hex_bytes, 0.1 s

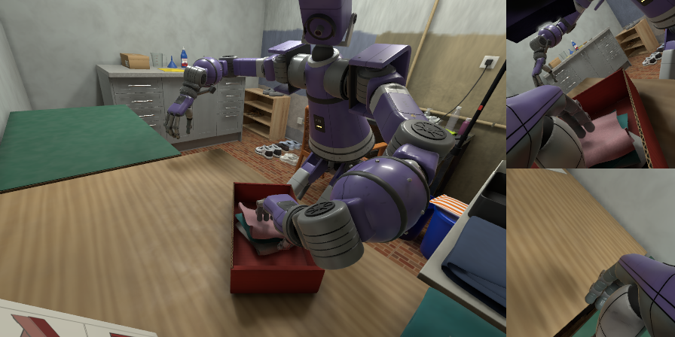R -245 315 855, 0 100 0, -45 0 -89, 47, tips 15 16 124, 21 77 126, 3 78 125, -13 78 122. L 81 355 394, -11 94 33, 29 35 -89, 56, tips 15 -11 124, 21 -82 125, 4 -83 126, -13 -82 122. Base. Camera 406, 4 46 89, 100 -8 0

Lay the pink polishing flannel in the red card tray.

8008008008008008008458008008008008008008008008008008008008008067F8800800800684800800800800800800800800800800800800800800800
